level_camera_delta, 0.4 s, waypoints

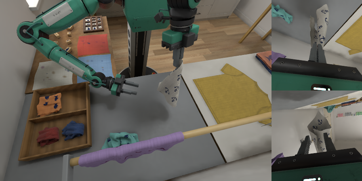R 16 576 364, 97 10 -20, 20 0 98, 40. L 164 341 334, 16 95 -27, 87 0 50, 2. Base. Camera 719, 2 85 52, 100 -3 0

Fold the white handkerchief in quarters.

R498496490500493500500 L500500499511480507498
